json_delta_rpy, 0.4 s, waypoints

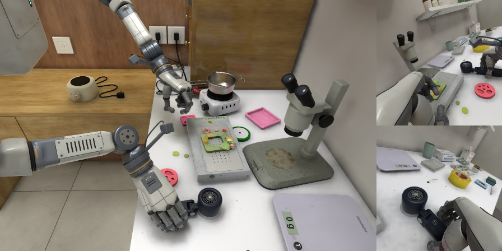R 384 -242 768, 29 3 -96, 38 -92 8, 55, tips 14 12 125, 21 82 125, 4 82 125, -12 82 122, -27 84 109. L 423 21 867, -1 -42 -91, -75 61 -27, 11, tips 18 -28 106, 18 -65 108, 6 -43 74, -10 -40 66, -21 -39 60. Camera 355 -574 1310, 13 76 -63, 99 -15 2

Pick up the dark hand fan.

{"right": {"position": {"x": -0.1, "y": 0.1, "z": 0.1}, "rotation": {"roll": -0.1, "pitch": -0.1, "yaw": 0.0}, "grip": 0.47, "thumb": {"thumb_x": 0.7, "thumb_y": 5.2, "thumb_z": -0.1}, "index": {"index_x": 0.0, "index_y": -5.0, "index_z": 0.0}, "middle": {"middle_x": 0.0, "middle_y": -4.0, "middle_z": 0.0}, "ring": {"ring_x": 0.0, "ring_y": -5.0, "ring_z": 0.0}, "little": {"little_x": 0.0, "little_y": -4.0, "little_z": 0.0}}, "left": {"position": {"x": -0.3, "y": 0.0, "z": 0.3}, "thumb": {"thumb_x": 0.0, "thumb_y": -0.1, "thumb_z": 0.0}, "index": {"index_x": -0.1, "index_y": -0.2, "index_z": -0.6}, "middle": {"middle_x": 0.0, "middle_y": -0.1, "middle_z": 0.2}, "ring": {"ring_x": -0.1, "ring_y": 0.0, "ring_z": 0.1}, "little": {"little_x": 0.2, "little_y": 0.1, "little_z": -0.1}}}
